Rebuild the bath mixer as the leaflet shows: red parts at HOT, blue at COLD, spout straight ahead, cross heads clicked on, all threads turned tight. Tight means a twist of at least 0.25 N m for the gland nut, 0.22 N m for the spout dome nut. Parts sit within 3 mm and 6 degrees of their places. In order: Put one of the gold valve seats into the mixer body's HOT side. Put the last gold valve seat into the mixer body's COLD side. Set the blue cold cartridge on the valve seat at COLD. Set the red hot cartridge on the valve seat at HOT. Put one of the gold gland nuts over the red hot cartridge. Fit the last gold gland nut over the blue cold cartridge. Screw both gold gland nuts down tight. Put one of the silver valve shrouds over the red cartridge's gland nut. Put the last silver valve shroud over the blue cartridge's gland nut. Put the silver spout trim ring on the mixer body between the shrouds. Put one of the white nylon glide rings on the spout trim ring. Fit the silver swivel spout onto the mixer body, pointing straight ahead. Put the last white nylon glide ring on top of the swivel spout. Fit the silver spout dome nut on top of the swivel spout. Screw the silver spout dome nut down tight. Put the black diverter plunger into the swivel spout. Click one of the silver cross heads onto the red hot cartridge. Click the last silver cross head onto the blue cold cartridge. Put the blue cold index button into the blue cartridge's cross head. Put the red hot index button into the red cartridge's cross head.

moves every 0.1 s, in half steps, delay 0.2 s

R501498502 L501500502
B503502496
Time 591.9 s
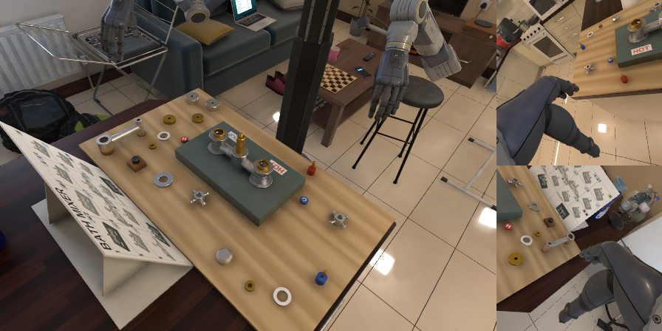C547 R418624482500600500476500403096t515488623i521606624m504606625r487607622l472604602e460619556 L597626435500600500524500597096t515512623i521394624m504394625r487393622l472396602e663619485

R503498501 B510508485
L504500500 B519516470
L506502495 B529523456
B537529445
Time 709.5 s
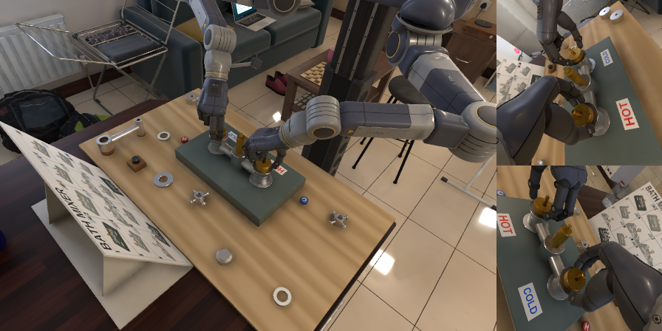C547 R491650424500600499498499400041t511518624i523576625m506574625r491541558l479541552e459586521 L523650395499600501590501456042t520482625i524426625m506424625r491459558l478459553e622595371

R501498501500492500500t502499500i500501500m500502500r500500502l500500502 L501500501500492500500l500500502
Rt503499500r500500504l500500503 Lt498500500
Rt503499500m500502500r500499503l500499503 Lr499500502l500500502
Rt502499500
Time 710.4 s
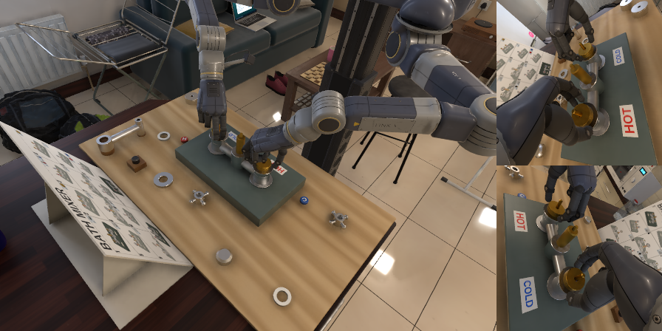C547 R491650424500600498513498401045t514517624i523577625m506577625r490540563l478540557e460586523 L523650395498600501595502470044t515483625i524423625m506424625r490460565l478460558e624591371

Rr500500502l501500501
Ll500501501
Rt500505500i500495500m500495500r500500501l501499501 L500498500t500494500i500505500m500505500
R506498500 L502498496
Ri500495500 Lm500505500
R504498502t500504500i500501500m500501500 Lt500501500m501500500
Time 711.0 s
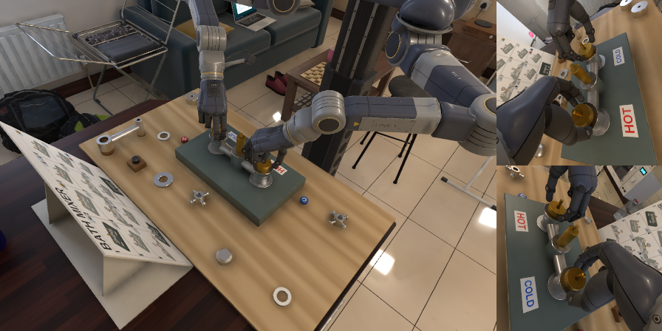C547 R491650424500600498513498401043t515518624i523576625m506576625r490540566l479540559e460586523 L523650395498600501595502470043t515482625i524424625m506425625r490460566l479461559e624591371

R503498503500506500500t501506499i500496499m500497499l500500499e500494497 L501500501499506499500t501486497i499506499m500507498r500500499l501500499
R504498502500516500500t502520495i499489498m500489497r500500497l500500498e499488496 L501500501500516500500t502472491i498513497m500513495r500500497l501500497
R504498502500528500500t504532489i498481495m500482494l500500497 L503498500500528500500t504462485i497518495m499519493
R504498502500538500500t504535487i498481495m499481493r500500497l501500497 L501500501500540500500t503464486r500500497l501500497
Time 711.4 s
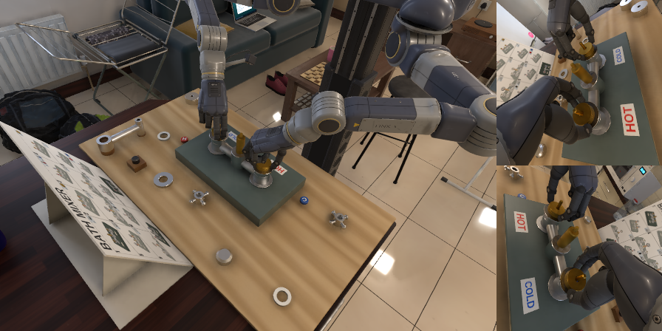C547 R492650424500600498511498401037t515522624i524574625m506574625r490540566l479539560e460586523 L523650395499600500595501468036t515479625i524427625m506427625r490460566l479461559e624591371

R501498501500544500500t506536487i498481495m499480493r500500497 L501500501500544500500t502464486i498519495m500519493r500500497l501500498e472526498
R500498500500548500500r500500497l501501498 L501500504500546500500t499465487i498520495l501500498
R500498500500548500500t510535487r500500497l500500498e498508467 L501500504499548499500t497465486r500500497l500500498
R500498503500548500500t512536486r500500497l500500498 L503500503499548499500
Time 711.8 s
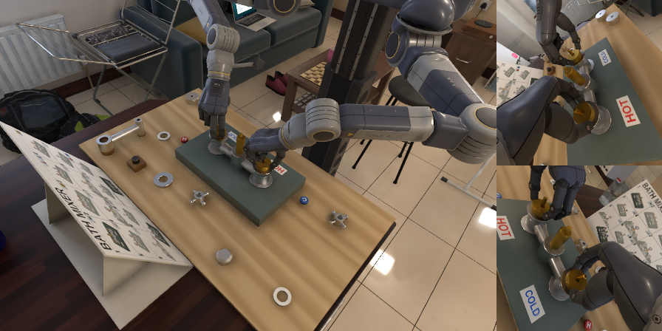C547 R492650424500600499485499401032t510524624i525570625m506572625r490540562l479539556e459585520 L523650394499600501583502444032t520476624i523428625m505429625r490460562l479461556e621597371

R500500503500544500500t514536486l500500498 L504500504500542500500t496464486m500517494r500499497l500500498
R500500503500536500500r500501497l500501498 L504500504500536500500e466500498
R500498503500524500500e504502472 L504500504499526499500t493465486r500499498l500499498
R500498503501512501500t516536486l500501498
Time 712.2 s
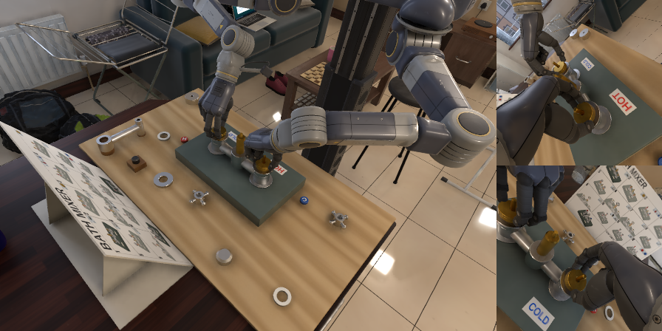C547 R492650424500600498453498412032t508524623i526569625m506572625r490540559l479540554e459588512 L523650394499600501561502420032t521476624i523428625m505430625r490460559l479461553e613600371

Ri495482494r499501499
R503498500500502500500 Lt491465486r499499499l500499499
R507500499t515537485i495480493m500484494r500502499l500501499
Rt508520495i498489497m500492497r500501500 Lt495481495i500510498m501508497
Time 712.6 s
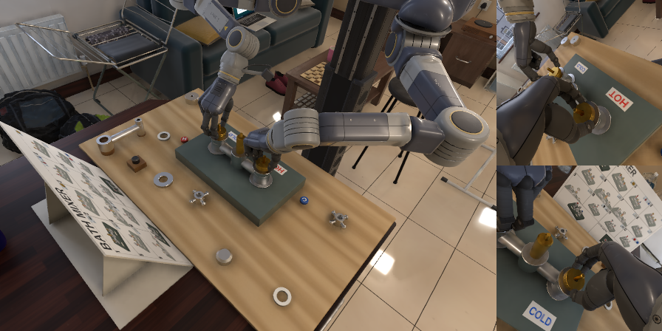C547 R491650424499600499444498417031t511524624i526571625m505569625r490541557l478541552e460588509 L523650394500600501552501415032t522476624i523428625m504430625r490459557l479460552e610599371

Rt499500500i501500500m500501500r500499500l500500501 Lt501500500i500500501m500501500r501501501l500501501
Rt500499500i501501500m500502500l500499501 Lt500501500i500498500m500499500
Rt500498500i501503500m500503500 Lt499502500i500497500m500497500
Rt501497500i500504500m500503500 Lt499503500i500496500m500497500
Rt503493500i500506500m500506500r500500502l501500502 Lt497506500i500495500m501495500r500500502l501500502
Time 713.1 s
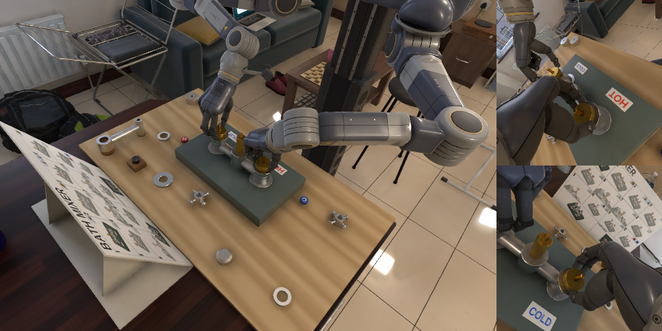C547 R491650424499600499443498418035t509522624i525572625m505571625r490541557l478541552e460588509 L523650395500600501552501414035t523478624i523427626m504429625r491459557l478460552e610599371

Rt504494500i499503500m501506500r500500504l501498503 Lt495505500i500499500r499500504
Rt504497500i499501500r500499503l501499505 Lt495503500i501501500m502498500r500501504l501501505
Rt502501500i499499500m501500500r500499506 Lt496501500i501501500r500502503l500501503
Rm500498500r500500504l500500503 Lr500501503
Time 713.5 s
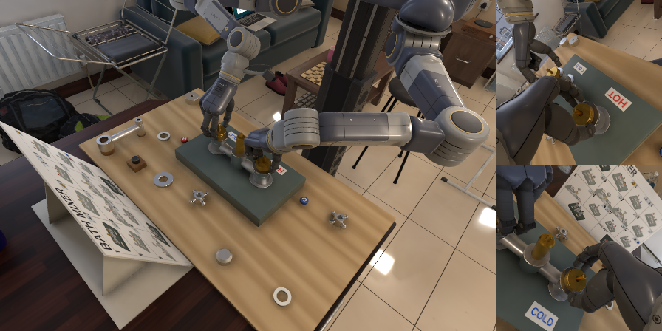C547 R492650424499600499444498417047t512516624i525578625m506577625r490541559l478540553e460588509 L523650394500600501551501414045t520483624i523422626m505424625r491459559l479460553e610599371

Rt501501500r500501503 Lt498500500l500500502
Rr500500502l500500502
Rr500500502 Lt499499500r500500502
Ll500500502
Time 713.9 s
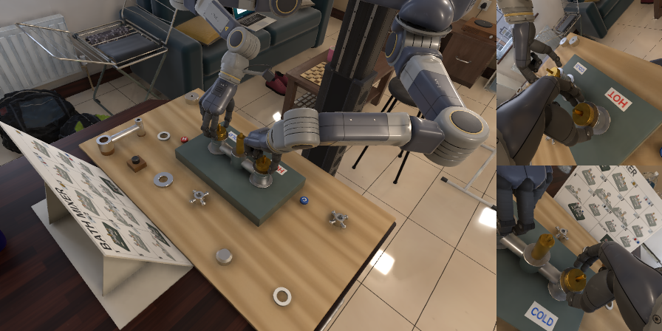C547 R492650424499600499444498418045t515516624i524577625m506577625r490540564l478539558e460588509 L523650395500600501551501414046t515484624i524423626m506423625r490461564l479461558e610599371

Rl501500501 Lr500499501
R501498501500486500500 Lr500499501
R500498503500466500500
R498498504500446500500e499486550
R501500504500428500500e500470551
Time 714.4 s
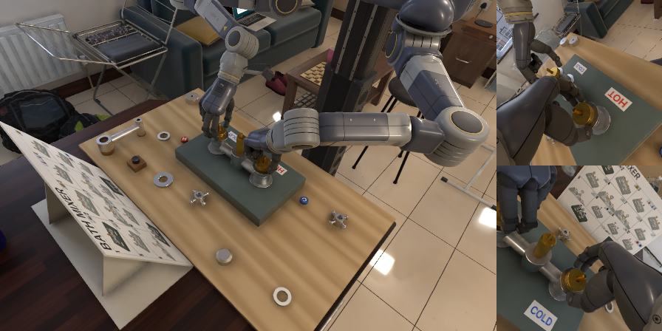C547 R492650424499600499450499413045t515517624i524577625m506577625r490540566l479539560e460588510 L523650394500600501551501414045t515483624i524423626m506423625r490460566l478461560e610599371

R501500504500426500500e502460541
R499498501499436499500
R500498500499454499500e501490516
R500496500497478500500
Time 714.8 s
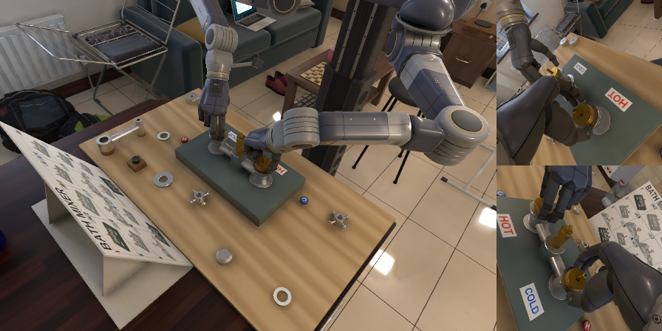C547 R492650424500600499498499400045t515517624i524577625m506577625r490540566l479539560e460582520 L523650395500600501551501414045t515483624i524423626m506423625r490460566l478461560e610598371

hold
hold
hold
R504500502t500504500i499495500m500496500
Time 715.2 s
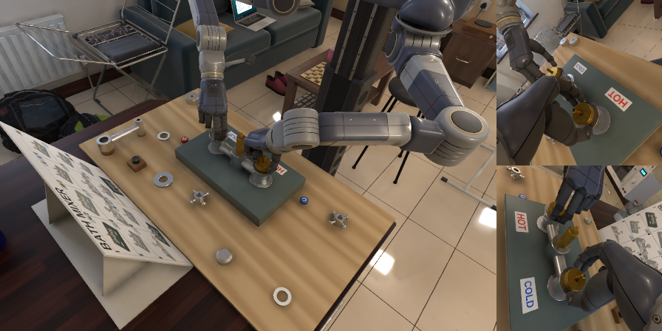C547 R492650424500600498513498401045t515517624i524577625m506577625r490540566l479539560e460581522 L523650395500600501551501414045t515483624i524423626m506423625r490460566l478461560e610599371

hold
Rt500504500i500495500m500496500
R503498503500502500500t500503500i500498500m500499500
R503498503500510500500t500503500i500501500m500501500
R503500503500518500500t500505499i500496499m500497499
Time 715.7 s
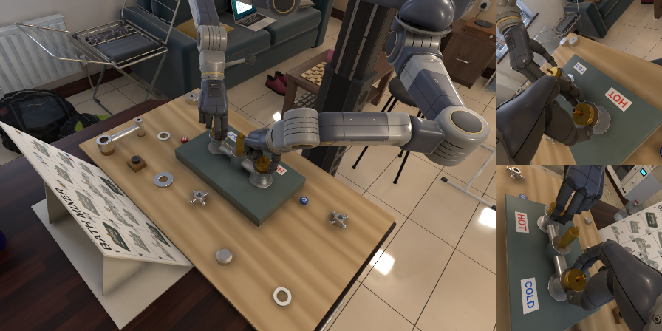C547 R492650424500600498513498401038t515520624i524573626m506574625r490540566l479539560e460581522 L523650394500600501551501414045t515483624i524423626m506423625r490460566l478461560e610599371

R503500503500526500500t502519496i499489498m500489497r500500498l500500498
R501500501500534500500t504531490i498481495m500483494r500500497
R501500501500536500500t505534487i497480494m499481493l501500497
R499500501500536500500t505535487i497480494m499480493r500500497e500502479
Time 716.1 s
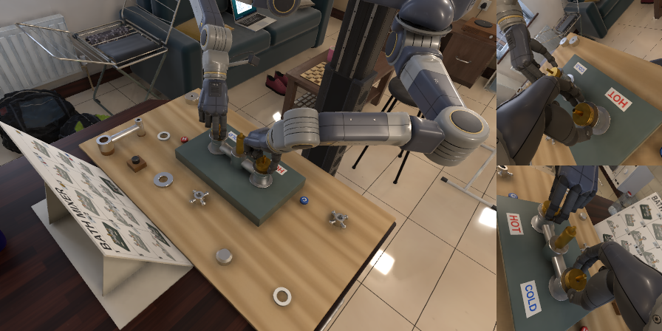C547 R492650424500600498501498400035t514522624i524572625m506574625r490540566l479539559e460580521 L523650395500600501551501414045t515483624i524423626m506423625r490460566l478461560e610599371

R499500501500538500500m499479493r500500497l501500498
R496498501501538501500t507534487i497482495l500500498
R494500503501532501500t510535487r500500497l500500498
R493500504500526500500
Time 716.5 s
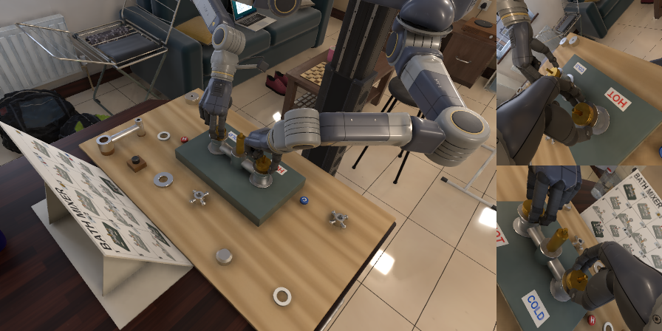C547 R493650424500600498474498403032t511524624i525568625m507573625r490540562l479539556e460581517 L523650394500600501551501414045t515483624i524423626m506423625r490460566l478461560e610599371

R491500505500516500500t513535486i497485495m498478492r500501497l500501498
hold
R487500506
Rt495526489i497485495m499478492r500501498l500501498
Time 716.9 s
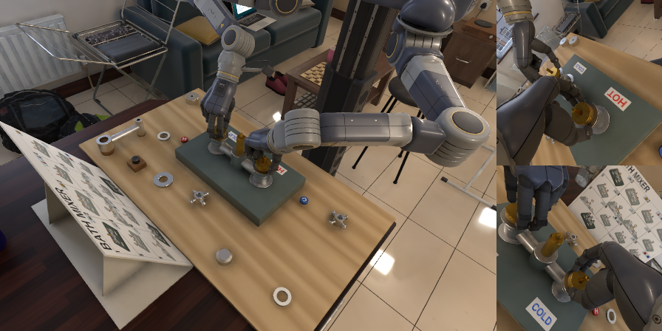C547 R494650423501600498458498409029t516526624i524565625m507574625r490540559l479540554e460583513 L523650394500600501551501414045t515483624i524423626m506423625r490460566l478461560e610599371

R486500515t495511496m500480492r500501499
R493494519t495500502i499492498m500486495r500500501l500500501
R499488520t494484508i500500501m500496499r499501505l500499503
R502488517t493476509i501506502m500503502r500499505l501498507
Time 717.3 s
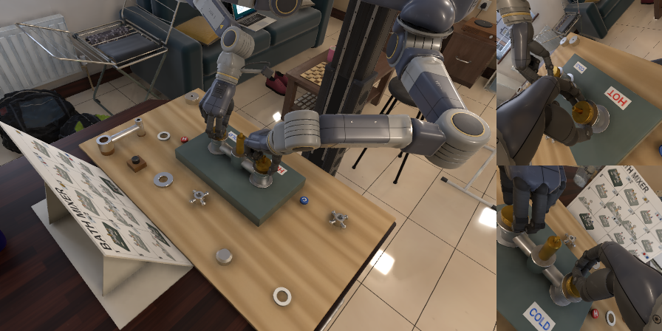C547 R493649422500600497458498409000t523554614i523561624m506566624r490541557l478541551e460583512 L523650394500600501551501414045t515483624i524423626m506423625r490460566l478461560e610599370

R501488513t492473508i501507501m500502500
R498490510t492476505i500506500r500498504
Rt496489502i500502500l500500502 L499500501
Rt499498500r500500502
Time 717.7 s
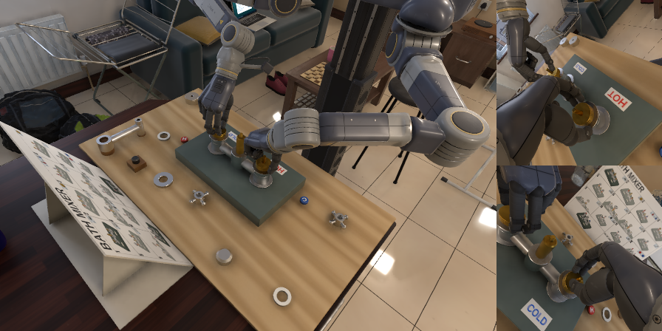C547 R492647424500600498457498410019t517533623i524566625m506568625r490541562l479539557e460581513 L523650395500600501551501414045t515483624i524423626m506423625r490460566l478461560e610599371

Rt501503499r500501502
Rt501503500
Rt501502500
R504498502
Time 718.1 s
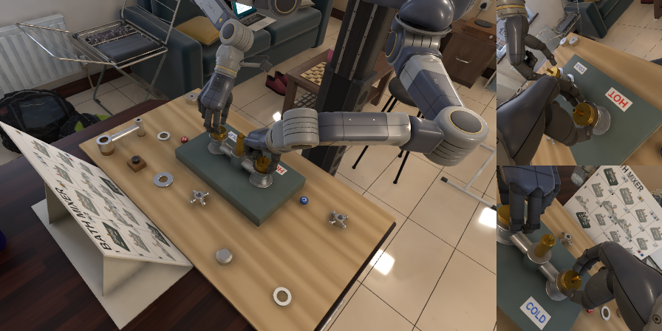C547 R492646424500600498457498410029t514524624i524568625m506568625r490540565l479539559e460581514 L523650394500600501551501414045t515483624i524423626m506423625r490460566l478461560e610599371

hold
hold
hold
Rt500491500i500509500m500509500
